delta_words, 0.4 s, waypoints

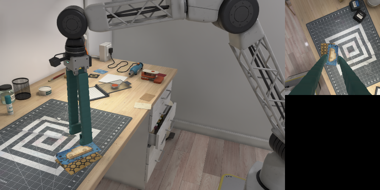R -206 548 794, 0 100 0, -64 0 77, 60. Camera 1412, 2 43 90, 100 -5 0

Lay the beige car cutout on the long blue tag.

R right 1 up 55 tipaway 0 open 19
